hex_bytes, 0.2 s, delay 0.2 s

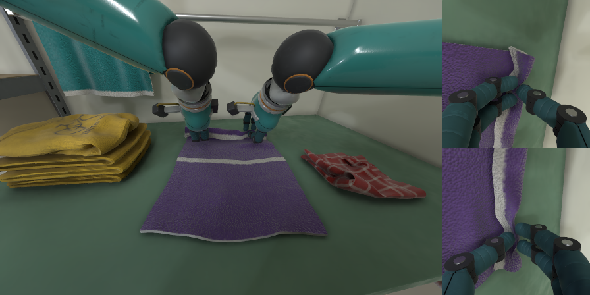R 84 168 392, -9 70 71, -9 -71 70, 0, tips 0 -10 146, 12 7 148, -12 8 148. L -56 162 380, -7 71 71, -8 -71 70, 0, tips 0 9 146, 12 -6 146, -12 -6 147. Base. Head 0 30. Camera 1064, 0 50 87, 100 0 0

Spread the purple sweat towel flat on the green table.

8037CD7D97EB7FD7FEFFF8008008008008008008008008007FF7CF7DD7FA7FB7FBFFF800800800800800800800800800800800800800800
